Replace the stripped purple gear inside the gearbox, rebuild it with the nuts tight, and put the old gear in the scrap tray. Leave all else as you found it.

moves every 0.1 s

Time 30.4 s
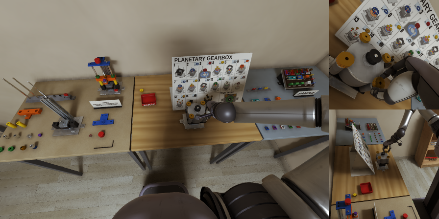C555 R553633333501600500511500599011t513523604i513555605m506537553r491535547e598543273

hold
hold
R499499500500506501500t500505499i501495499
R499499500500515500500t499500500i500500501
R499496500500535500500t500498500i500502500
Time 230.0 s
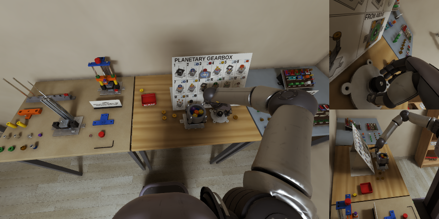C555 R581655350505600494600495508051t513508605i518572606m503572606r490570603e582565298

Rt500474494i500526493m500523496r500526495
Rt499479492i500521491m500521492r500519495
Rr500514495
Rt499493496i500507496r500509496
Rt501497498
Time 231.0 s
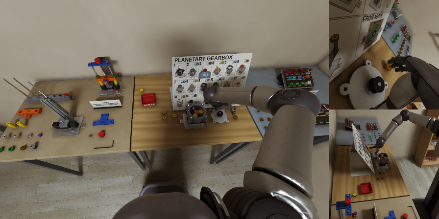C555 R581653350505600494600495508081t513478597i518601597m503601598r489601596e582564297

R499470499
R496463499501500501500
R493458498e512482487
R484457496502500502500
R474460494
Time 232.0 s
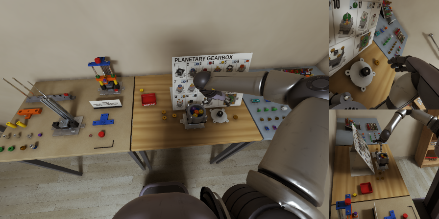C555 R562629346502600498600498508081t513478597i518601597m503601598r489601596e583552295

R462489492501500501500
R466490493501500501500
R469491494
R473492494501500501500
R477493495
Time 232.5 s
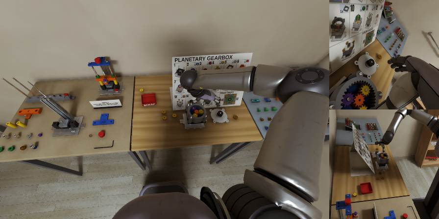C555 R549625344501600500600499508081t513478597i518601597m503601598r489601596e576549298

R481494496
R484495496500499501500
R488497497
R493498498
hold
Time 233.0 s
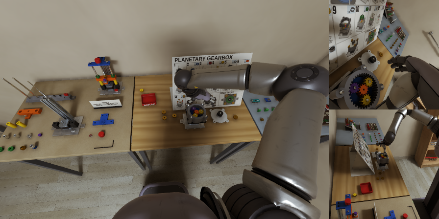C555 R543624343500600500600500509081t513478597i518601597m503601598r489601596e574548299

hold
hold
R499511499
R499523499501501500500
R499532499
R499533499
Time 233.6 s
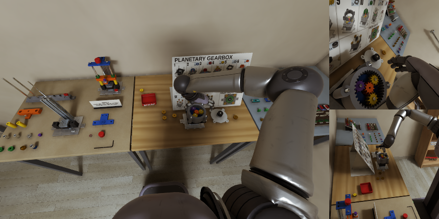C555 R543631343500600500600500508081t513478597i518601597m503601598r489601596e572551301

R499529499
R499522499e497515505
R499513499
R500506499
hold
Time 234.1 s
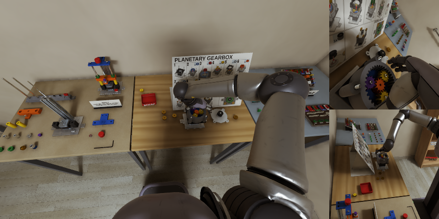C555 R543638343500600500600500508081t513478597i518601597m503601598r489601596e571556303

hold
hold
Rt499502502i500497503m500496503r500496503
Rt499510506i500489507m500489507r500488506
Rt500512506i500488507m500488506r500487506
Rt500510505i500488505m500488504r500488504
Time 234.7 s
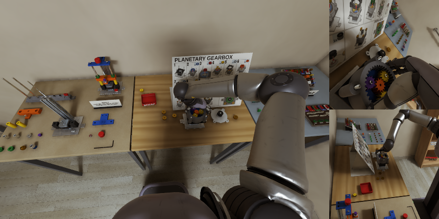C555 R544639343500600500600500508081t512486602i518592603m503591604r489590601e571556303

Rt500508503i500496502m500495502r500497501
Rt500505502i500497501m500501500r500497500
Rt500514503i499494502m500498500r500499500
Rt501523504i499487503m500494500r500498500
R499499499t501525504i499486504m500492501r500495501
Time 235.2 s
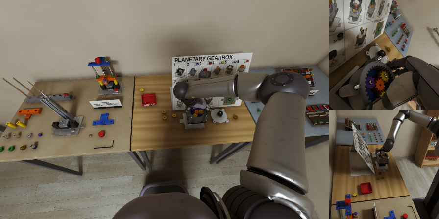C555 R543638343500600500600500508081t512488602i518591604m503590604r489587602e571556303

R499495499t501525504i499485504
R499490499
R499485500
R499481499t500525504
R499480499
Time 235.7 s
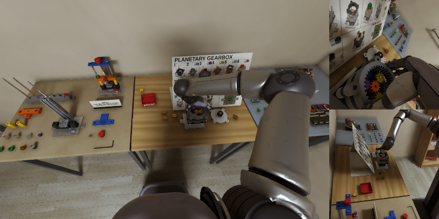C555 R543634343500600500600500508081t513488603i518591604m503590605r489587602e572554302

R499480499
R499481499
R499482499
R499487499
hold
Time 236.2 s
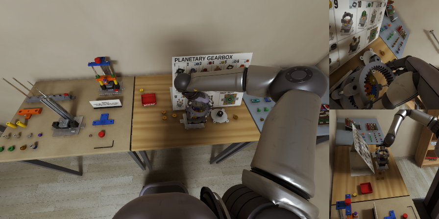C555 R543627343500600501600500508081t513488603i518591604m503590605r489587602e573550300

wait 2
Rt499525504r501496501
hold
R492499497
R479499492
R462499485
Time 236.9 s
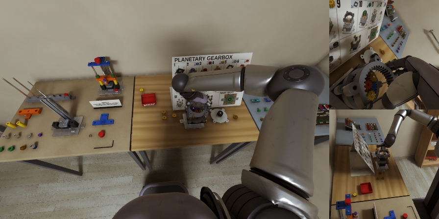C555 R540627341500600500600500508081t513488603i518591604m503590605r489587602e572550301

R446498479501500500500
R435500474
R429504471502500500500
R435517473
R449537479e457527514
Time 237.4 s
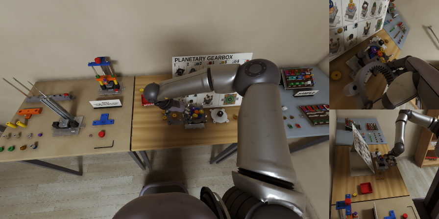C555 R517629332500600502600499508081t513488603i518591604m503590605r489587602e555551307

R467552486501501501500
R484559493
R494555496
R498548498501500500500t498524504m501493501r501496501
R500538499
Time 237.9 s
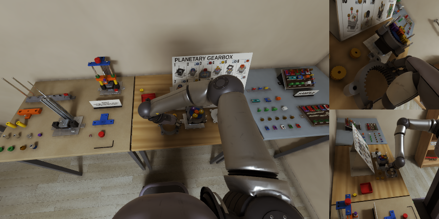C555 R508652329500600503600500507081t512488602i518591604m503590605r489587602e544565310

R500529499
R500519499
hold
Rt501524504
hold
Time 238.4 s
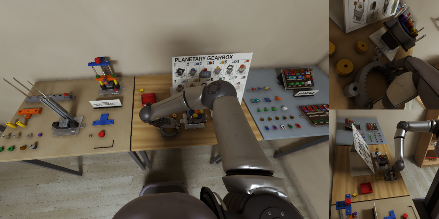C555 R508659329500600504600500507081t511488602i518590604m503590605r489587602e541570311

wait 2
Rt500518504i499489503m500495501r501497501
Rt500506502i500496501m500498500r500499500
Rt500499500i500501500m500501500r500501500
Rt500499500i500503499m500502499r500502500
Rt500498499i500504498m500504498r500504500
Rt500497499i500504497m500505497r500505499
Rt501491495i500510493m500512493r500512493
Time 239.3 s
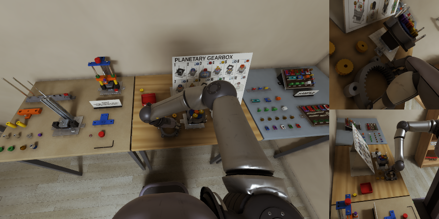C555 R508659329500600504600500507081t512484601i518593603m503594603r489591602e541570311

Rt500492495i499511492m500508495
Rt499495496m500504497
Rt500499499i500501498
Rt501501500
hold
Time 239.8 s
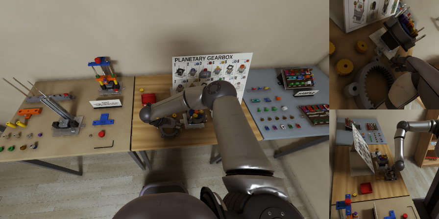C555 R508659329500600504600500507081t512477597i518602596m503601598r489601595e541570311

R499497500
R499488499
R500476499
R500464499499500500500
R500457500498500500500
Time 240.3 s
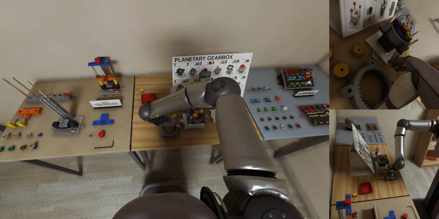C555 R508654329500600504600500507081t513478597i518600597m503601598r489601595e543566310

R499457500497500500500
R499462499
R499474499
hold
hold
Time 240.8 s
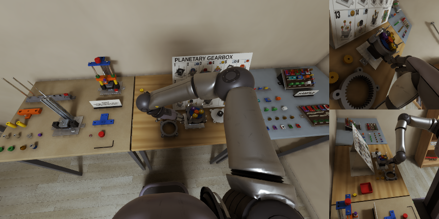C555 R508639329500600501600500507081t513478597i518600597m503601598r489601595e546558310

hold
hold
hold
Rt500501501i499498501m500494502r500499501
Rt500504503i497495504m500469501r500485503
Rt501508505i496491505m501445484r501448495
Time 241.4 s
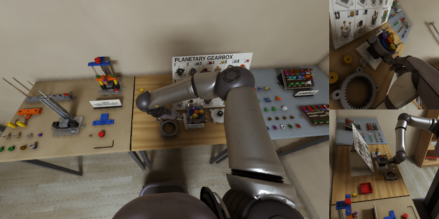C555 R508639329500600501600500507081t513480599i516599599m503583601r489593598e546558310

Rt502510505i496490505m502445466r502436472
Rt500508504r502450458
Rm501487477r502479464
hold
Rm500499495r500500494
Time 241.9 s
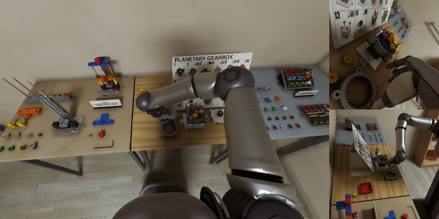C555 R508639329500600501600500507062t513489603i513589604m505537564r492534557e546558310

Rr500500498
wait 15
R502493501t500506502i500488502
R506488503t500512502i500482502
R514484507t500511501
R522485511t500512500i500488500
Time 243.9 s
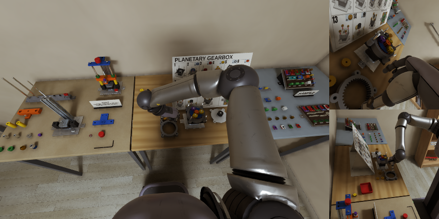C555 R510636330500600501600500507044t513499605i513574606m505537562r492534556e548556309

R530486516t499509499i499489500
R535487519499499500500t499510500i499496500
R537487520t500512500i500495500
R537488520t500503500i500496499
R534489518t501508499i501488498m500500498r500500498e526497492
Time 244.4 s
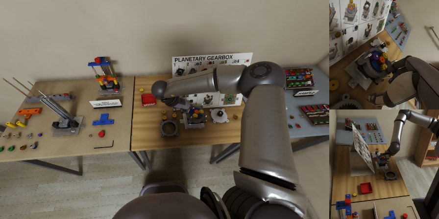C555 R524631338500600500600500508025t513513605i513564605m505537562r492534556e559552306

R530491516t500503500i500498500m500499500r500500499
R527492514t500501500m500500501r500500501
R524492513t500508499i500495499m501500500r500501500
R520493511t500501500i500502500m500500501r500500501
R517494509501499499500
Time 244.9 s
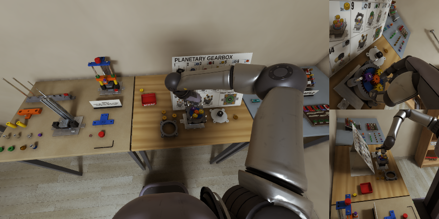C555 R536628344500600500600500508016t513519604i513557604m506537562r492534555e567551303

R514495507
R510496506
R506497504
hold
hold
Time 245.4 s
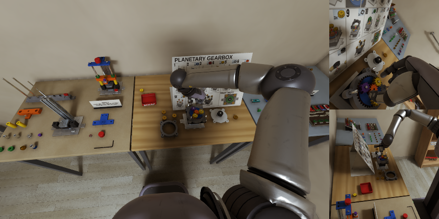C555 R540627347500600500600500509020t513517604i513562605m505536563r492534556e569550302

hold
R499509499500501500500
R499518499
R499525499
R500527499
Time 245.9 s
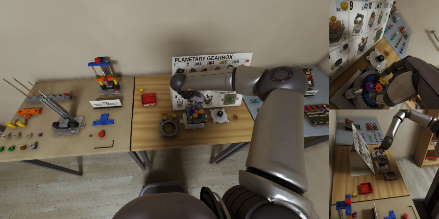C555 R540631347500600500600500508020t513517604i513562605m505536563r492534556e568553303

R499523499
R499519498
R499511499
hold
hold
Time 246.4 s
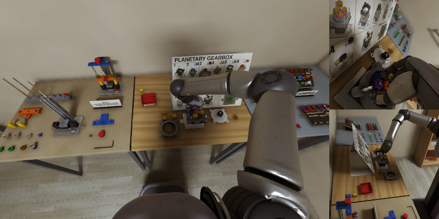C555 R540639347500600500600500508020t513517604i513562605m505536563r492534556e567556305

hold
hold
R499499499t500505500i500496500
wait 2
Rt500504500i500496500
Rt500504500i500496500
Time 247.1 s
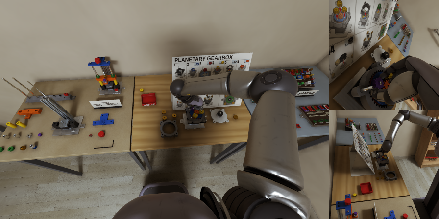C555 R540639347500600500600500508013t513522605i513558605m505536563r492534556e567556305

Rt500504500
Rt500502499i500498499m500500499
Rt500504499i500497499m500500498r500500498
R499497499t500505499i500495499m500500497
R499492499r500500497
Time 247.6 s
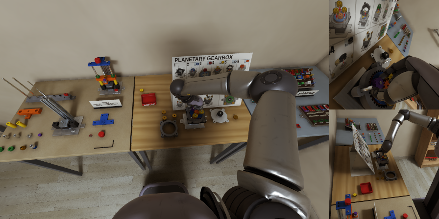C555 R540638347500600500600500508012t513523604i513557605m505536561r492534554e567556305

R499486499m500500497
R499483499
R499482499m500500498r500501498
R499482499
R499485499
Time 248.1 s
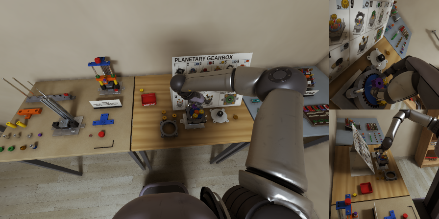C555 R540632347500600500600500508012t513523605i512557605m505536558r492535551e568553303

hold
R499495499
hold
hold
hold
R496490501500494500500
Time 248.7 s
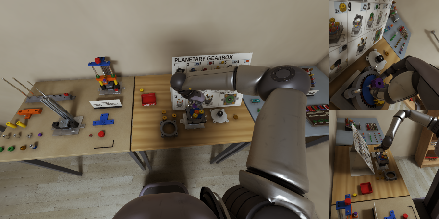C555 R540630346500600500600500509012t513523605i512557605m505536558r492535551e569552303

R490483505500488500500
R475489512500480500500
R459503520500474500500
R448518527500470500500
R442527530500467500500
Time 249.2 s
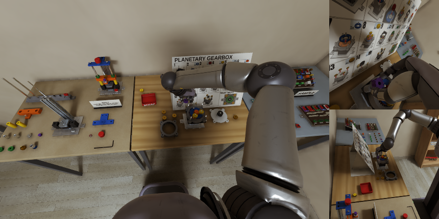C555 R527630354500600500592500540012t513523605i512557605m505536558r492535551e562551305

R441531530501466500500t500505499i501495499m500501499r500500499
R441532529501466500500
R444533528501467501500
R448534526501468501500
R458536521501471501500
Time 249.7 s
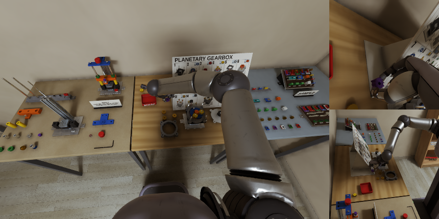C555 R504644366500600500564500577012t512523605i513557605m505537557r492535550e545561310

R468538516501475500500
R481537509501481500500
R490534504501486500500
R496527501
R499521500500496501500
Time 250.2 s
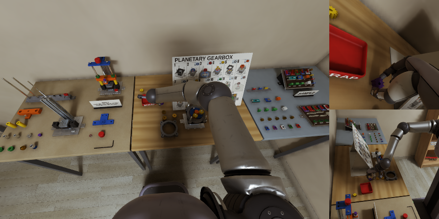C555 R498658369500600500544500590012t512523605i513557605m505537557r492535550e538571310

hold
R499505499
hold
R500500499
hold
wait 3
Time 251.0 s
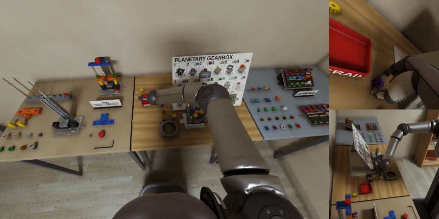C555 R498661369499600500543500590012t512523605i513557605m505537557r492535550e538574310

R500500499
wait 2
Rt500503500i500497500
Rt500499500i500500501
Rt500498500i500502500
Rt500497500i500503500
Rt500496500i500504499
Rt500494500i500504500m500500501r500500501
Rm500500503r500499503
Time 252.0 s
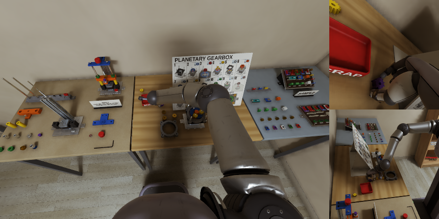C555 R498661369499600500544500590017t512519605i513561605m505537557r492535550e538574310

Rm500499504r500499504
Rm500499504r500499504
Rm500500503
hold
hold
R499492499
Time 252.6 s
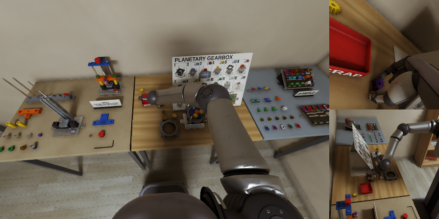C555 R498661369499600500544500590022t512515605i513563606m505537562r492533555e538574310

R497480499e505490501
R486470501e500487500
R468467503500499499500
R452471505
R443479505500498499500
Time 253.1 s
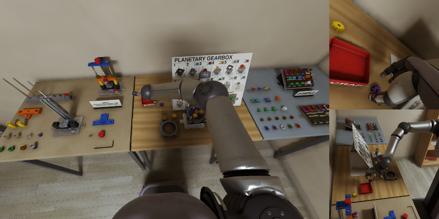C555 R489651371499600500543500590022t512515605i513563606m505537562r492534555e534570310

R444486504
R450490503
R460492503500499500500
R469494502
R479496501
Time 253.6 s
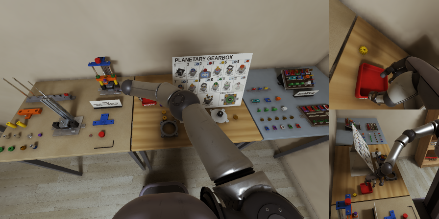C555 R470647372500600500541500591022t512515605i513563606m505537562r492533555e516576305

R488497500
hold
hold
hold
hold
R501500499
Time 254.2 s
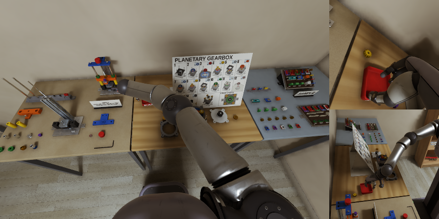C555 R467646373500600500541500591022t512515605i513563606m505537562r492533555e512577303

R503499499 B501500502
R507499499500501500500 B502501505
R510499498 B503501507
R514500498500502499500 B504501509
R517500496500503500500 B505502511
